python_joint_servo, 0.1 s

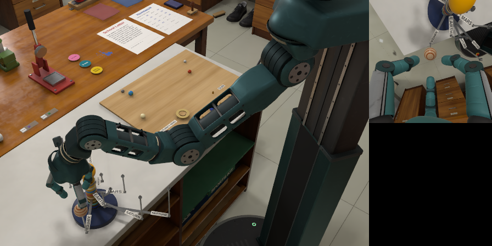R joints -4 48 79 -14 -89 -162, 654 14 268, 0 0 -100, -95 32 0, 50, tips 0 -33 152, 29 17 152, -29 17 152. Torso joints 715. Base. Camera 606 735 1167, -24 -69 -69, -95 31 2
arm.servo_j([-0.071, 0.844, 1.376, -0.246, -1.560, -2.830])
arm.gripper.move(0.050)
arm.move_thumb(0.000, -0.033, 0.152)
arm.move_index(0.029, 0.017, 0.152)
arm.move_middle(-0.029, 0.017, 0.152)
torso.move(0.715)
base.move(0.000, 0.000, 0.000)

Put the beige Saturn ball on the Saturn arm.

arm.move_index(0.029, 0.016, 0.152)
base.move(0.000, 0.000, -0.002)
